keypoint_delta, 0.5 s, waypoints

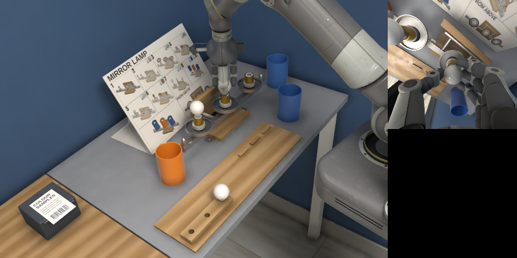R 30 779 1207, -1 100 3, 8 -3 100, 38, tips 0 -29 175, 30 19 176, 0 32 178, -30 20 176. Base. Camera 948, -6 62 78, 100 9 0

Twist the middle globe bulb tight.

R496498503475500537544500457t500516495i500501500m500484496r500501500 B500500500
